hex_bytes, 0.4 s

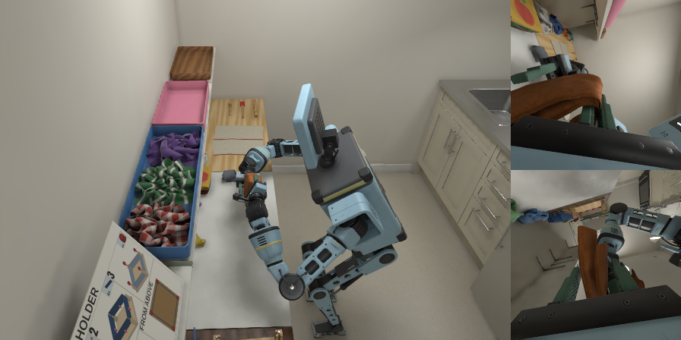R -13 1127 1247, 4 0 -100, 100 -2 4, 56. L 16 1051 1264, -4 0 100, 42 -91 1, 8. Base. Camera 1348, 1 62 78, 100 -2 0

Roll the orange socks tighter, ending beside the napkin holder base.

7FE8078257F38008028C8800800800800800800ECF800800800
